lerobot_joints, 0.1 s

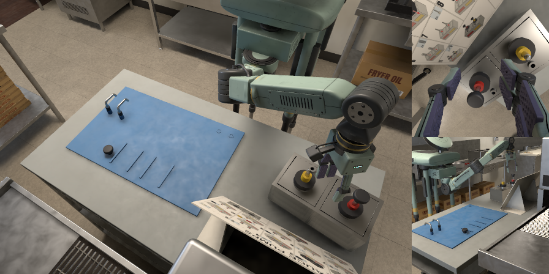R joints -1 124 -74 65 -68 110 128, 644 359 1172, 10 8 -99, -79 -60 -13, 56. Torso joints 615. Base. Camera 1031 275 1774, -49 -33 -81, -50 86 -5
{"j1.pos": -0.7, "j2.pos": 123.6, "j3.pos": -73.7, "j4.pos": 65.3, "j5.pos": -68.0, "j6.pos": 110.3, "j7.pos": 128.4, "grip.pos": 46, "t1.pos": 615.3, "forward.pos": 0.0, "left.pos": 0.0, "turn_left.pos": 0.0}

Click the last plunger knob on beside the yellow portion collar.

{"j1.pos": 7.3, "j2.pos": 123.2, "j3.pos": -71.3, "j4.pos": 69.3, "j5.pos": -67.2, "j6.pos": 110.6, "j7.pos": 126.2, "grip.pos": 45, "t1.pos": 615.4, "forward.pos": 0.0, "left.pos": 0.1, "turn_left.pos": 0.0}
